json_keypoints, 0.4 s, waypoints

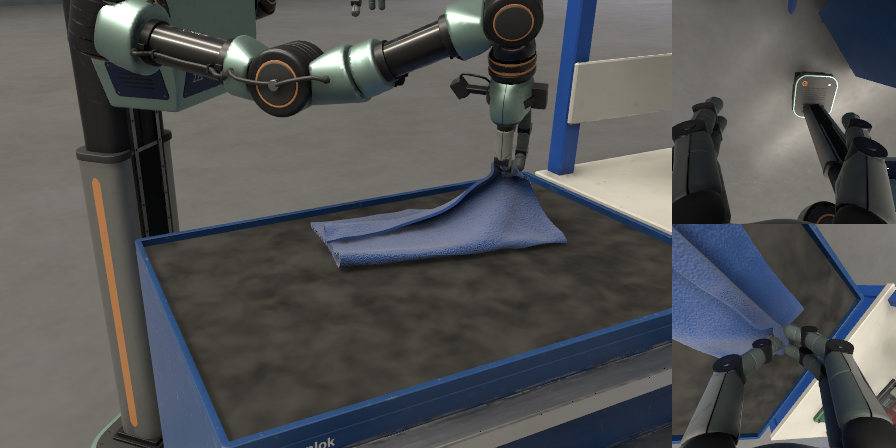R 693 -163 1053, 2 35 -94, 10 93 35, 1, tips 0 -11 147, 12 8 147, -12 7 148. L 314 327 1220, 0 0 -100, 0 -100 0, 126, tips 0 75 145, 12 -74 147, -12 -74 147. Camera 785 -1105 1350, -33 86 -39, 94 35 -1
{"right": {"points": [690.6, -205.6, 1164.9, 692.4, -173.1, 1048.9, 694.4, -153.5, 1056.3], "thumb": [0.0, -10.5, 146.5], "index": [11.5, 8.0, 146.8], "middle": [-11.5, 7.2, 147.6]}, "left": {"points": [314.1, 326.7, 1339.9, 313.8, 253.5, 1219.9, 313.9, 399.6, 1219.8], "thumb": [0.0, 75.2, 145.4], "index": [11.5, -74.1, 146.5], "middle": [-11.5, -74.1, 146.5]}}

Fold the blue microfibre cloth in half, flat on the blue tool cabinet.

{"right": {"points": [691.6, -189.2, 1149.0, 692.3, -157.0, 1033.0, 694.8, -138.3, 1039.9], "thumb": [0.0, -2.8, 143.7], "index": [11.5, 3.0, 145.0], "middle": [-11.5, 0.5, 144.9]}, "left": {"points": [313.9, 326.5, 1339.8, 313.8, 253.5, 1219.8, 313.9, 399.6, 1219.8]}}
